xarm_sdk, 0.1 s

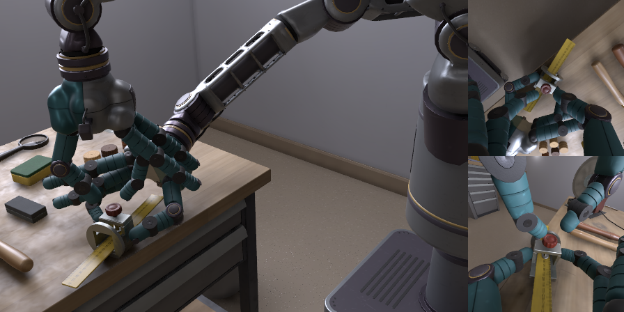R 445 828 841, -26 90 -34, 92 34 20, 59, tips 0 -46 222, 37 164 207, 0 41 222, -37 164 207. L 445 829 928, -1 0 -100, 64 77 0, 34, tips 0 32 232, 37 -161 210, 0 -30 234, -37 -164 206. Camera -296 1253 1423, 61 -64 -47, -74 -67 -5
right.set_servo_cartesian([445.0, 828.1, 840.5, 149.4, -66.7, 138.7])
right.set_gripper_position(247)
right.move_thumb(0.0, -45.5, 222.3)
right.move_index(36.8, 163.9, 206.9)
right.move_middle(0.0, 41.4, 221.9)
right.move_ring(-36.8, 164.2, 206.8)
left.set_servo_cartesian([445.0, 829.1, 928.1, -179.8, -0.2, 140.4])
left.set_gripper_position(143)
left.move_thumb(0.0, 32.5, 231.7)
left.move_index(36.8, -160.7, 209.8)
left.move_middle(0.0, -29.7, 234.4)
left.move_ring(-36.8, -164.1, 206.5)

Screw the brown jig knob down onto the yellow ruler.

right.set_servo_cartesian([445.4, 827.8, 838.2, 149.2, -66.7, 138.7])
right.set_gripper_position(183)
right.move_thumb(0.0, -41.5, 224.3)
right.move_index(36.9, 160.9, 209.9)
right.move_middle(0.0, 37.5, 226.9)
right.move_ring(-36.9, 161.2, 209.8)
left.set_servo_cartesian([445.0, 829.1, 927.6, -179.8, -0.2, 140.4])
left.set_gripper_position(141)
left.move_thumb(0.0, 32.3, 231.4)
left.move_index(36.9, -165.8, 204.8)
left.move_middle(0.0, -29.4, 234.5)
left.move_ring(-36.9, -164.5, 206.1)
